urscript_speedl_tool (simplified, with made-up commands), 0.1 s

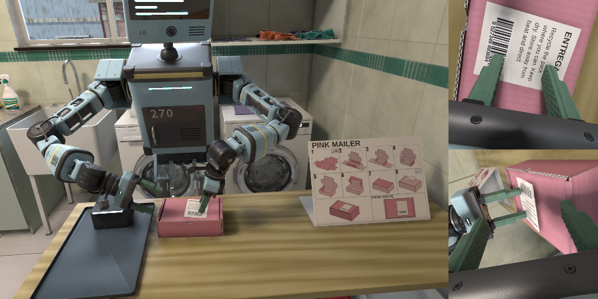R -238 525 785, 90 45 1, -45 90 0, 80. L -87 576 832, -35 94 0, -1 0 100, 44. Base. Camera 1440, -1 40 91, 100 2 0

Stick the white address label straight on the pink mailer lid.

right: speedl(in_tool([-0.004, 0.020, -0.170, 0.00, 0.00, 0.00]), a=5)
right: rq_move(70)
left: speedl(in_tool([0.004, -0.001, -0.017, 0.01, -0.02, 0.01]), a=5)
left: rq_move(246)
set_base([0.000, 0.000, 0.00])
